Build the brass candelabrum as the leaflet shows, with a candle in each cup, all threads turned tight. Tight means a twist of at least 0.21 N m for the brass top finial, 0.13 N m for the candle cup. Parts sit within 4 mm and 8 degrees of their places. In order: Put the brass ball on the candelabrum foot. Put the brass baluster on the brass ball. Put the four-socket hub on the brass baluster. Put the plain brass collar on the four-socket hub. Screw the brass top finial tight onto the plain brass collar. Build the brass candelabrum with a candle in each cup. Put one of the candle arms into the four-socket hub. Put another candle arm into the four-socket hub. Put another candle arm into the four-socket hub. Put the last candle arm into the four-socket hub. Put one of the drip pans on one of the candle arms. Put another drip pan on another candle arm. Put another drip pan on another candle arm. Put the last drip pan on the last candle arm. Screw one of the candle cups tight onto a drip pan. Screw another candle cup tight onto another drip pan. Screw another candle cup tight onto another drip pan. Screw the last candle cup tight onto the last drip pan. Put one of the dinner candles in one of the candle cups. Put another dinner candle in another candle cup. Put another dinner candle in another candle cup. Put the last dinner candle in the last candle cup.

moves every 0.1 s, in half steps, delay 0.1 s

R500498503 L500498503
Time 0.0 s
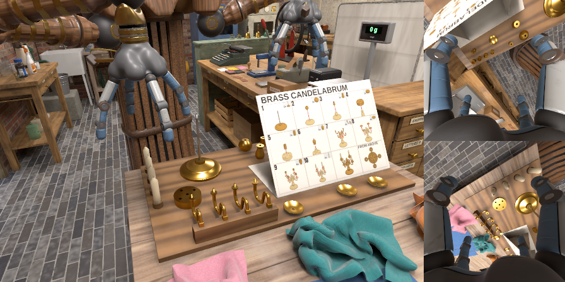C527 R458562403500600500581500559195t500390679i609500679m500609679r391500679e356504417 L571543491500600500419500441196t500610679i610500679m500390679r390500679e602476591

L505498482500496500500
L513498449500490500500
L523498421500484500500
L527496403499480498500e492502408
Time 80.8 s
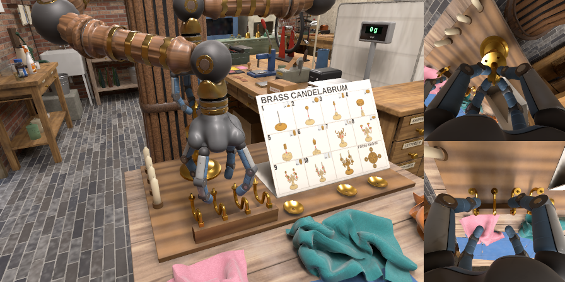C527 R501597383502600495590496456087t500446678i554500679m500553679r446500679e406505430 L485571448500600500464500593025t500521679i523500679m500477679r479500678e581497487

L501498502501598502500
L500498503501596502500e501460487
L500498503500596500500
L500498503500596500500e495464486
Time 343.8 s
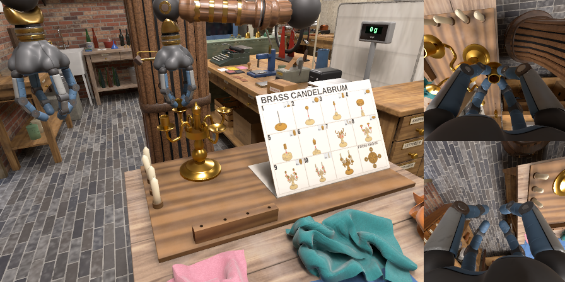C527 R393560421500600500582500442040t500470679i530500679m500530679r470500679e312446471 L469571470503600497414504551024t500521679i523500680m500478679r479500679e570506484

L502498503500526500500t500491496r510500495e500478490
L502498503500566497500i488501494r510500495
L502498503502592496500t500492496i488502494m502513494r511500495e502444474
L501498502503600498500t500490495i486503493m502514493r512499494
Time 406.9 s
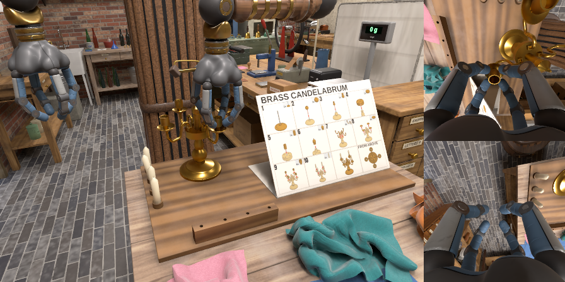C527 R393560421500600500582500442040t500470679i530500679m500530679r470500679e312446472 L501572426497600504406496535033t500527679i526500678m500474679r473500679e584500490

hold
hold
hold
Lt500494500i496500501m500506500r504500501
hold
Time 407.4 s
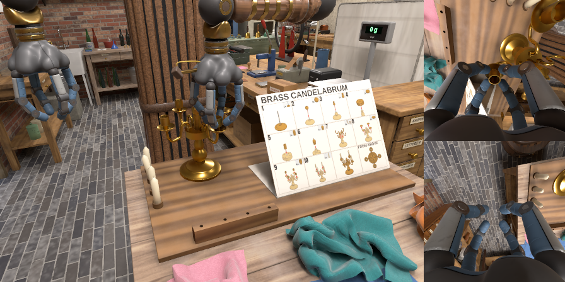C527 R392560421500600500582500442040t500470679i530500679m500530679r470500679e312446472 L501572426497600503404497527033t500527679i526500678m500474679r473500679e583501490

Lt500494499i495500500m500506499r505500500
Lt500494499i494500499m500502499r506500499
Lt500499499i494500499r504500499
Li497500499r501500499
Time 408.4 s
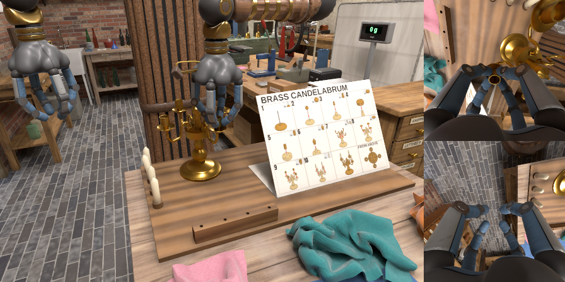C527 R393560421500600500582500442040t500470679i530500679m500530679r470500679e312446472 L501572426497600503404496529022t500520679i520500678m500479679r479500679e583501490

L501498504498590504500t500490495i487500493m500515492r515499492
L501498504498596504500t500488494i485500492m500517491r517499491
L501498504498594504500t500487493i483500491m501520489r520499489e499474488
L502498503498594504500
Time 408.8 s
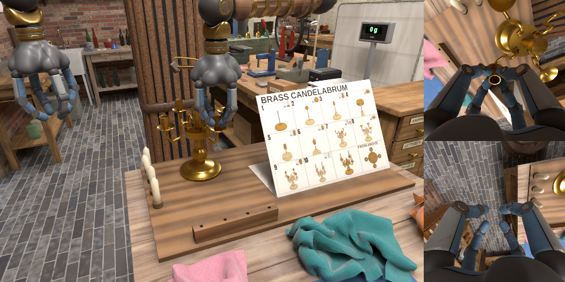C527 R392560421500600500582500442040t500470679i530500679m500530679r470500679e312446472 L501572426497600504442495581021t500520679i519500678m499479679r478500679e584496489

L502496503498594504500e500474490
L502496503498594504500i483501490m500520489
L501498502498594504500e500472490
L502498503498594504500
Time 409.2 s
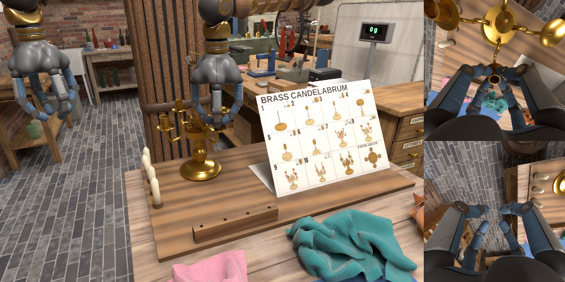C527 R392560421500600500582500442040t500470679i530500679m500530679r470500679e312446472 L501572426497600504510496599021t500520679i519500678m500480679r479500679e585491487

L502496503498594504500
L502498503498594504500e496480491
L502498503497594502500
L502496503497594502500e496478491
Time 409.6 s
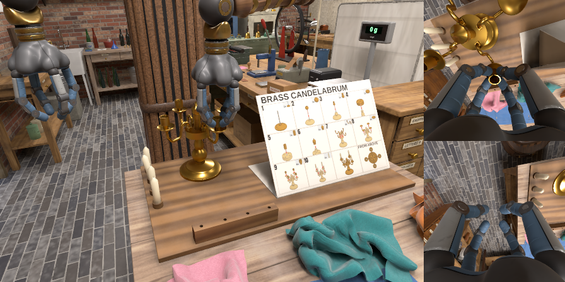C527 R392560421500600500582500442040t500470679i530500679m500530679r470500679e312446472 L501572426497600504573499568021t500520679i520500678m500480679r479500679e586486486

L502498503498594504500
L502498503498594504500e497482492
L504496502498594504500
L504496502498594504500
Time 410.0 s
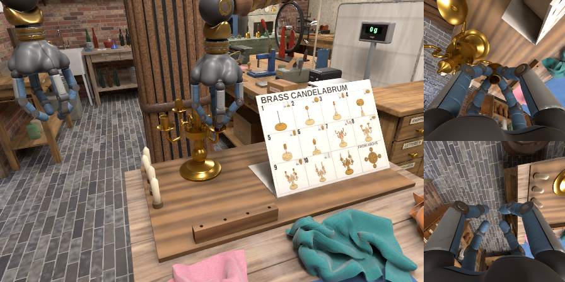C527 R392560421500600500582500442040t500470679i530500679m500530679r470500679e312446472 L501572427497600503600502503021t500520679i519500678m499480679r479501679e586481485

L504498502497594502500e494482492
L504498502497596502500
L504496502498596501500t500487493i483504491m504520489r520497489
L504498502498594504500e491488491
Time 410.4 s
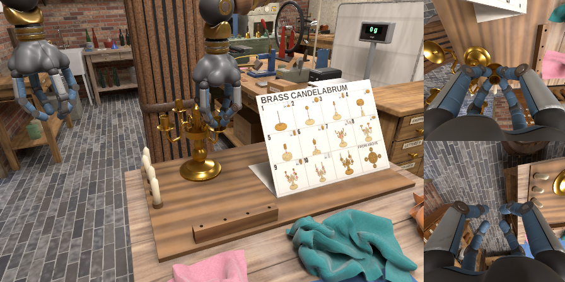C527 R392560421500600500582500442040t500470679i530500679m500530679r470500679e312446472 L501572426497600503577504436021t500520679i519497678m496479679r479503679e586478484

L504498502500570503500i484507492m508520489r520493489
L504498502500532500500
Li483511490m511520489r518489490
Li482513490r518488490
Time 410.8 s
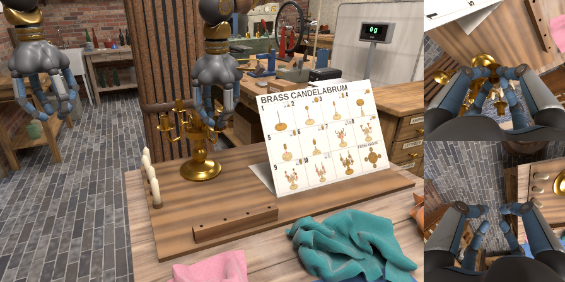C527 R392560421500600500582500442040t500470679i530500679m500530679r470500679e312446472 L501572426497600504546505411021t500520679i519494679m494480679r480506678e585476483

L505498504m512520489r518487490
Lt499487492i482514489m513520488r518486489
Lt499487493i482512489m511520489r517488490
Lt500494497i491504496m504510496r508496496
Lt500500501i500499500m499500500r500501500
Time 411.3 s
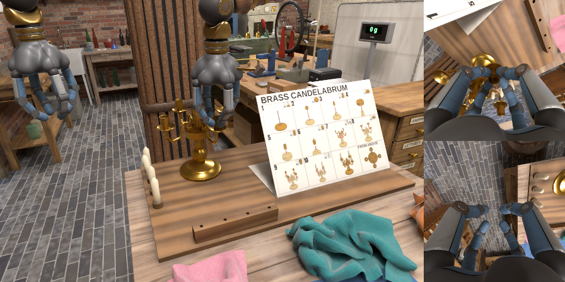C527 R392560421500600500582500442040t500470679i530500679m500530679r470500679e312446472 L501572426497600504546505411021t500520679i520495679m495479679r480505678e585476483

L505498504500498500500t500501500i501500500m500499500r499500500
L502498503500496500500t500502500i502501500m501498500r498499500
L501498504499490498500t500502499i502502499m501498499r498499499
L500498503499480498500t500503499i503501499m501497499r497499499
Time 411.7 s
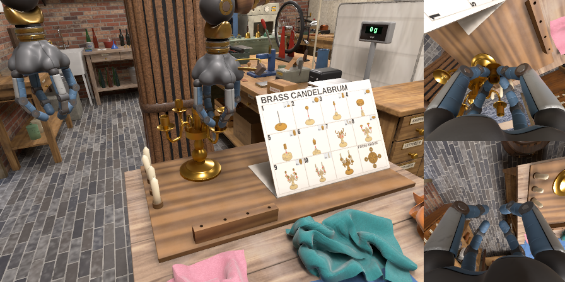C527 R393560421500600500582500442040t500470679i530500679m500530679r470500679e312446472 L502572426498600504548505413026t500522679i522494679m494477680r478506679e585476483

L500500503500474500500t500504500i504503500m503496499r496497500
L498500501500478500500i504504500m504497500r497496501
L498498501500486500500m504499500r498496501
Li501503500m503500500
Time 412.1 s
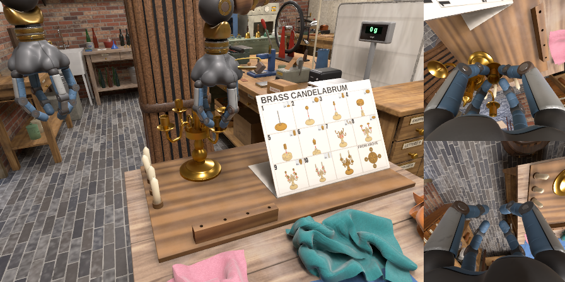C527 R392560421500600500582500442040t500470679i530500679m500530679r470500679e312446472 L501572426498600504562504422033t500526679i526498679m497474679r475503678e585477483

Lm502500500r499498500
hold
Lt500499500m501500500r500499500
Lt500495500i495500500m501505500r504500500
hold
Lt500495500i495500500m500505500r505500500
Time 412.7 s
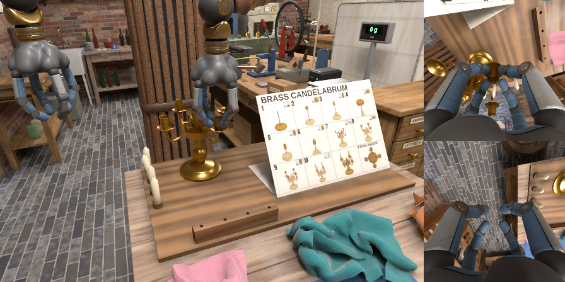C527 R392560421500600500582500442040t500470679i530500679m500530679r470500679e312446472 L501572426497600504563504422031t500525679i526500679m500474679r474500679e585477483

Lt500499500i499500500m500505500r505500500
Lm500500499r505500500
Lt500497499i497500499m500502499r501500499
Lt500488494i484500492m500514492r512500493
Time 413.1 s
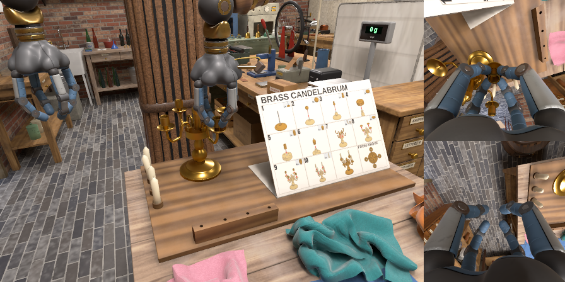C527 R392560421500600500582500442040t500470679i530500679m500530679r470500679e312446472 L501572426497600504563504422026t500522680i524500680m500477679r479500680e585477483

Lt500482490i475500486m500523487r521500487
Lm500524486
Lr521500488
Lt500483490i475500485m501525485r522500486
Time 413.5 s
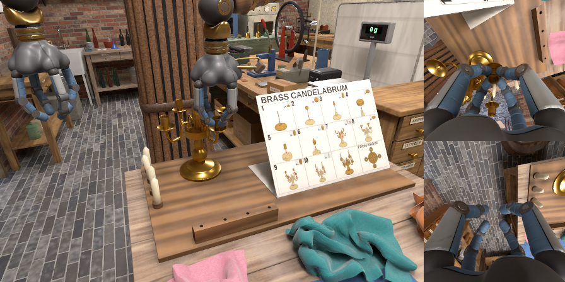C527 R393560421500600500582500442040t500470679i530500679m500530679r470500679e312446472 L501572426497600504563504422022t500520678i522500679m500479678r480500678e585477483

Lt500481489i472500483m501528483r525500484
Lr526500484
Li471500482m501529482r526500484
L502498503500512500500t500480488i470500481r526500483e497490495
L502498503498534501500
L501498504498546501500t500479487i469500480m501531480r528499482
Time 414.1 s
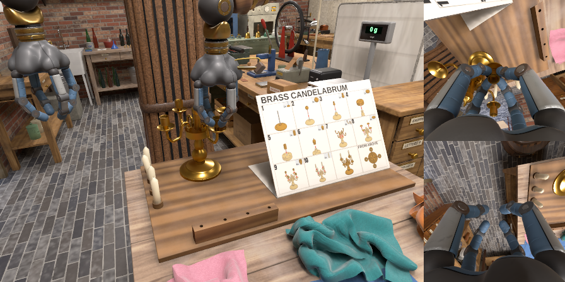C527 R393560421500600500582500442040t500470679i530500679m500530679r470500679e312446472 L501572426498600504557504418021t500519678i521499678m499479678r481501678e585476483

L501498504498550501500i470502480m503531480
L502498503498538501500i471503481r529497481
Li471505481m507530480r529495481
Li472507482m509530481r529493482
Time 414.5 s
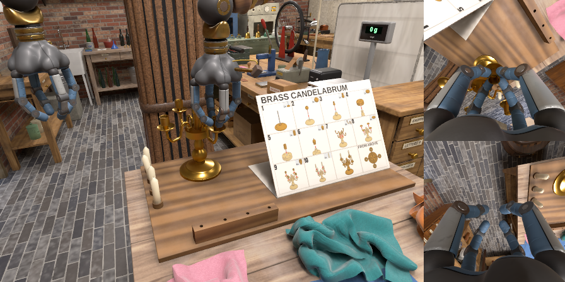C527 R392560421500600500582500442040t500470679i530500679m500530679r470500679e312446472 L501572426498600503530504405020t500519678i519496678m495480678r480504678e585475483

hold
Li472509481r529492481
hold
Lm510530481r529491481
hold
Li472510482m511530481r529491481
hold
Lt499479488i471511481m512530480r529490481
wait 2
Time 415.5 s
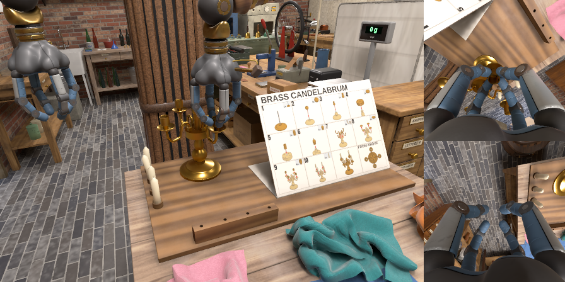C527 R392560421500600500582500442040t500470679i530500679m500530679r470500679e312446472 L501572426498600503530504405020t500519678i520497678m497480678r480503678e585476483

Lt499479488i471512481m512530480r529489481
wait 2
Lt499479487m512530480r529488481
Lt499488493i483504490m504518490r517496490
Lt500499499i498500499m500502499r502499499
